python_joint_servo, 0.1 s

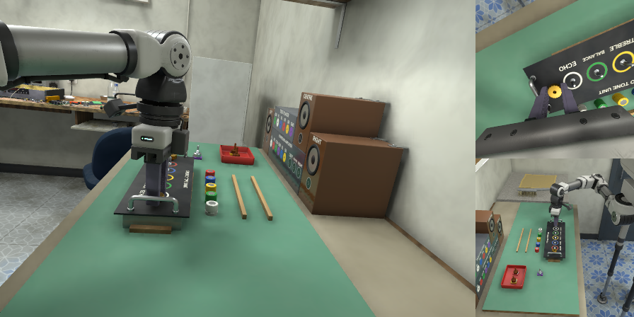R joints 86 97 -78 125 -77 96 -121, 594 -149 65, -1 -1 -100, 32 95 -1, 25. Torso joints 571. Base. Camera 579 -616 272, 29 92 -27, 95 -27 12
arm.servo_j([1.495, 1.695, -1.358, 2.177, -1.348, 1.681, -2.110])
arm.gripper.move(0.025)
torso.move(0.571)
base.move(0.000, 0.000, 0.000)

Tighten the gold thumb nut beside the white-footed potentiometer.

arm.servo_j([1.505, 1.748, -1.382, 2.175, -1.316, 1.632, -1.625])
arm.gripper.move(0.000)
torso.move(0.570)
